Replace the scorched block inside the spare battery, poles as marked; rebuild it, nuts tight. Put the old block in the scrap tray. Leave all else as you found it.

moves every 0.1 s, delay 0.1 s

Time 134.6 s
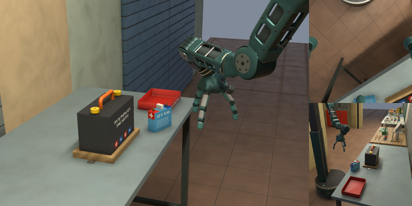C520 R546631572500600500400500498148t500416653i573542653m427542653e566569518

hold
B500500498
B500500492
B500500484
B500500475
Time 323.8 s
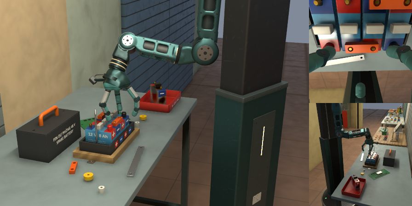C520 R470631587511599498575493566086t500448652i547527652m459524652e542579596

R492500461500495502500i496498500
R491506453500493502500
R490509450500493502500
R490509450499493503500
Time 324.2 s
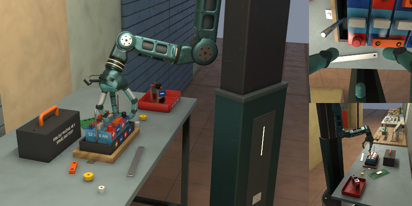C520 R467631570509600499569494572080t500451652i543525652m459524652e538579594

R486512452499493503500
R481516456499493503500
R472521467500493503500
R465525478500493503500
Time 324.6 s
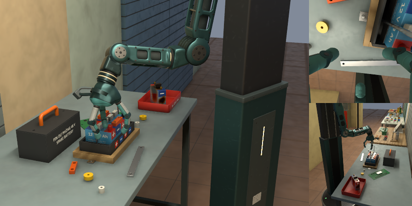C520 R460637551506600500561497579080t500452652i542525652m459524652e527578589

R460528490499493503500
R460530499499493503500
R465530504499493503500
R474529504499494503500
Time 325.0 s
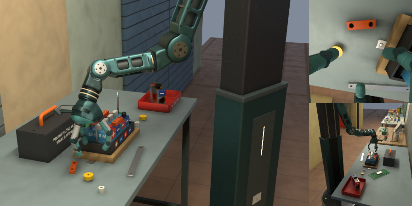C520 R444649547502600500553498585080t500452652i542525652m459524652e509571583

R486524503500496502500
R495517501
R500509501
hold
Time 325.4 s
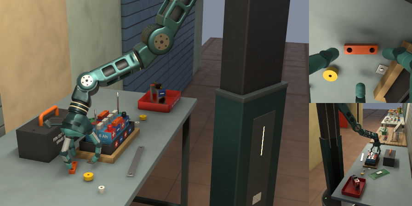C520 R439658548500600501548499588080t500452652i542525652m459524652e501567581

hold
hold
R500505500
R499510500
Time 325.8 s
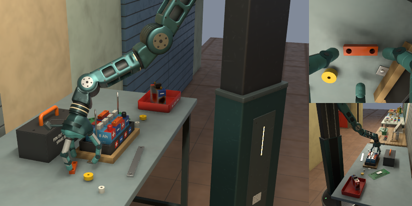C520 R439659548500600500548500588080t500452652i542525652m459524652e500566581

R499511500
R500510501
hold
hold
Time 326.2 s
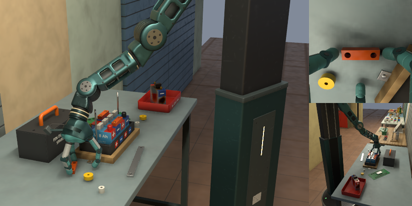C520 R439663548500600500548499588080t500452652i542525652m459524652e495563579

R500500500
hold
hold
Rt500503500i498499500m502499500
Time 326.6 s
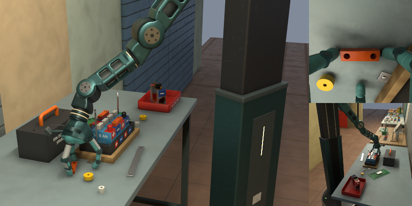C520 R439663548500600500548500588080t500452652i542525652m459524652e494562579

Rt500508500i493496500m507496500
Rt500512500i490494500m510494500
Rt500507500i493496500m506497500
Rt500504499i493496499m505497499
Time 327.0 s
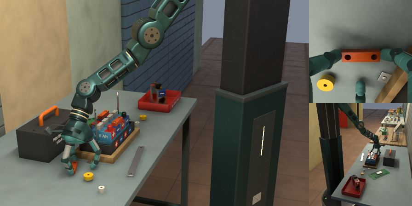C520 R438663548500600500548500588067t500458653i539522653m467519652e494562579

Rt500511497i483490495m512493496
Rt500519494i474485491m521488492
hold
Rt500523493i472484490m514492494
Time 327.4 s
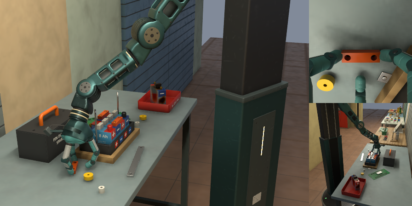C520 R439663548500600500548500588052t500459652i537521652m484509646e494562579

R500497500m506497498
R500494500m502499500
R501487500500501500500
R501480501500502500500
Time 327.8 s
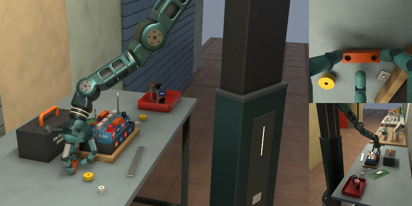C520 R438661548500600500549500587047t500459652i537521652m489506644e499565580

R502469504500503500500
R502461507500504500500
R503454510500506500500
R503450512500506500500
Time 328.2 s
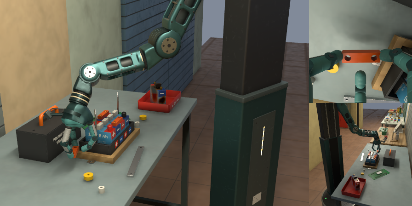C520 R440645550500600500554500584048t500459652i537521652m489506645e510572585

R504448514500506500500
R504448515500506500500
R505450518500506500500
R506453522500506500500
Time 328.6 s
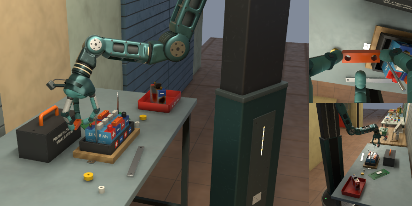C520 R442624557500600500561501579048t500459652i537521652m489506645e516575588

R508462528500506499500
R510473534500505499500
R512489539500505500500
R513504543501505500500
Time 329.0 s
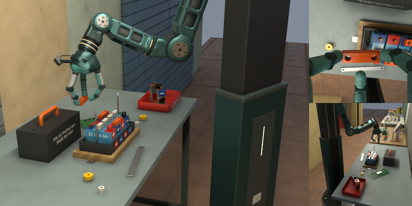C520 R446612571499600499568501574048t500459652i537521652m489506645e520576592

R512520538501505499500
R509530528500505500500
R506534517500505500500
R503532510501504500500
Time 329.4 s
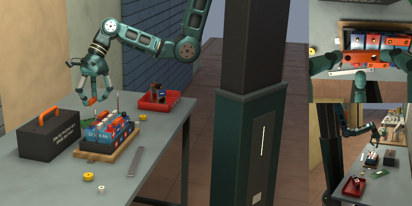C520 R450623584500600499573501568048t500459652i537521652m489506645e528578596

R501524505
R500516501500501500500
R500508500500501500500
hold
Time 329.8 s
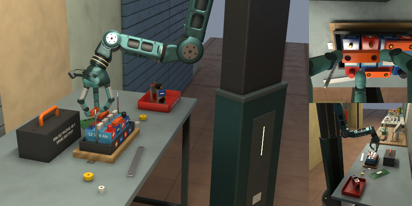C520 R450631585500600500575500566048t500459652i537521652m489506645e529578596

hold
hold
R499506500t500526492i467482487m504498498
R498513500499500499500t500533487i459477479m512493492
R498517500t500534487i457476478m512493492
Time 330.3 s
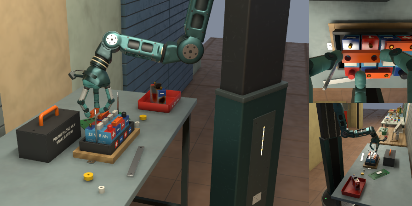C520 R450632585500600500575500566046t500460652i537521652m491505644e529578596

R499516500499500499500i458477479m507496495
R499513500t500531489i461478482m499501502
R499508500t500528490i464480484m493504505
R501508500t500526492i466482487m492505507
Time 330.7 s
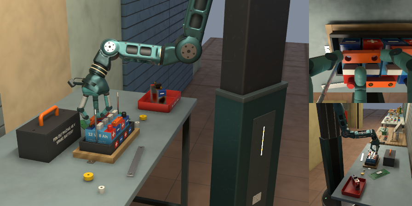C520 R449638585502600499575500566040t500460652i537521652m499501639e528578596

R501509500t500524493i468483488m493504505
R501510500i468483488m496502502
R501511500i468483488m499500499
R502511500t500525492i468483488
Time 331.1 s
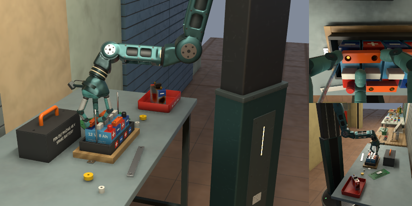C520 R449640585501600499575500566045t500460652i537521652m492505644e528578596

R502510500t500527491i466482486m501500499
R502509499t500530489i463480484m503499499
Rt500531488i461479482m504498498
R501504499t500532488i461479482
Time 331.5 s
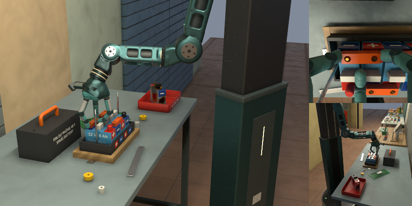C520 R449641585500600500575500566044t500460652i537521652m493504642e528578596

R502500499t500531489i462478483
Rt500530489i463479483m500500501
R502500500t500529490i464479485m498501502
Rt500527491i466480486m497502502
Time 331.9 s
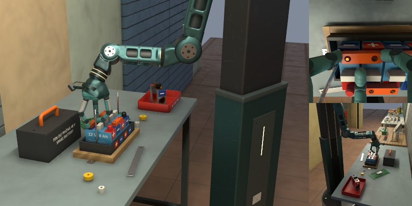C520 R449641585501600499575499566042t500460652i537521652m496502641e528578596

Ri467481486
Rt500526492i467481487m498501501
Rt500520495i475485492
Rt500507498i491495498m500500501
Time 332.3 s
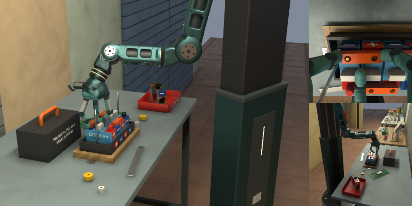C520 R450641585502600499575499566043t500460652i537521652m494504642e528578596

Rt500499500i501500500m500500499
Rm499500500
Rt500499500i501501500m498501500
Rt500499500i501501500m497502501
Rt500495500i504502500m490506504
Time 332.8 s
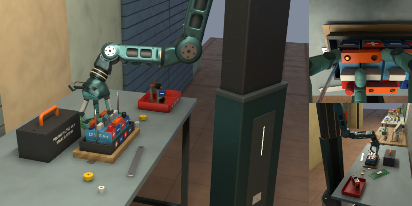C520 R450641585502600499575499566047t500457652i539522652m494504642e528578596

Rt500492500i507504501m475514509
Ri508504500m463521509
Rt500499500i507504501m462522506
R499499500t500503500i507504500
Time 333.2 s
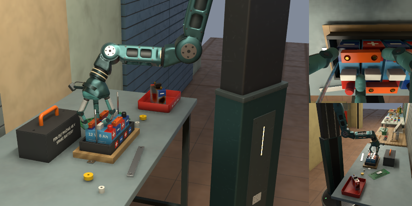C520 R450641585502600499575499566076t500449652i543525652m466519651e528578596

R499492501t500504500m496502500
R499484501m507496500
R500481500m509495500
R500483500i498499500
